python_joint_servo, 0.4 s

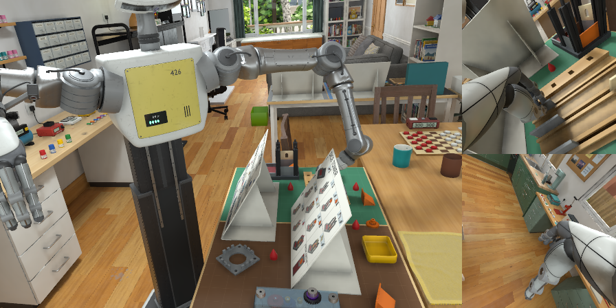R joints 65 110 -58 117 -85 55 -154, 496 -401 490, 0 0 -100, 100 8 0, 104, tips 9 -10 133, 25 112 135, 6 113 135, -11 113 131. L joints 43 86 -101 91 135 -60 -149, 245 565 51, -5 -7 -100, 65 76 -8, 1, tips 17 -40 134, 26 -57 135, 7 -57 135, -11 -43 70. Torso joints 862. Base. Camera 1116 -334 769, -80 44 -40, 51 86 -8
right.servo_j([1.140, 1.922, -1.007, 2.044, -1.485, 0.957, -2.689])
right.gripper.move(0.104)
right.move_thumb(0.009, -0.010, 0.133)
right.move_index(0.025, 0.112, 0.135)
right.move_middle(0.006, 0.113, 0.135)
right.move_ring(-0.011, 0.113, 0.131)
left.servo_j([0.754, 1.495, -1.767, 1.589, 2.348, -1.039, -2.607])
left.gripper.move(0.001)
left.move_thumb(0.017, -0.040, 0.134)
left.move_index(0.026, -0.057, 0.135)
left.move_middle(0.007, -0.057, 0.135)
left.move_ring(-0.011, -0.043, 0.070)
torso.move(0.862)
base.move(0.000, 0.000, 0.000)

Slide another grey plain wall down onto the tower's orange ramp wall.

right.move_middle(0.007, 0.113, 0.135)
left.servo_j([0.761, 1.513, -1.765, 1.608, 2.343, -1.045, -2.599])
left.gripper.move(0.000)
left.move_thumb(0.018, -0.053, 0.130)
left.move_index(0.024, -0.051, 0.133)
left.move_middle(0.007, -0.052, 0.132)
left.move_ring(-0.011, -0.043, 0.065)
